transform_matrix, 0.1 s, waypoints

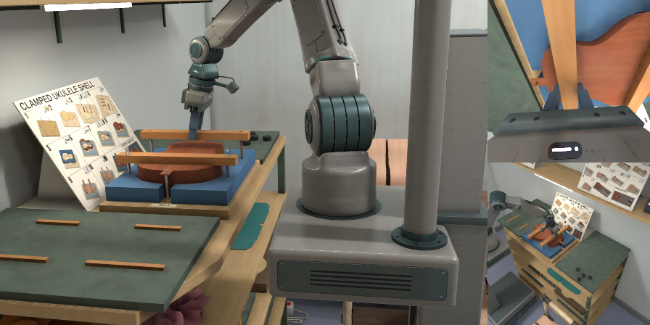R 450 -359 1009, 20 -1 -98, 2 100 0, 31. Base. Camera 42 1030 1346, 19 -94 -28, -98 -18 -4
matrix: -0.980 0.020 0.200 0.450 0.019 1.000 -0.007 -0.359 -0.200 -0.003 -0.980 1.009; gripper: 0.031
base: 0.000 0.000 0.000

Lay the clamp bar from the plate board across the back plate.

matrix: -0.979 0.008 0.206 0.450 0.008 1.000 -0.003 -0.359 -0.206 -0.001 -0.979 0.989; gripper: 0.022
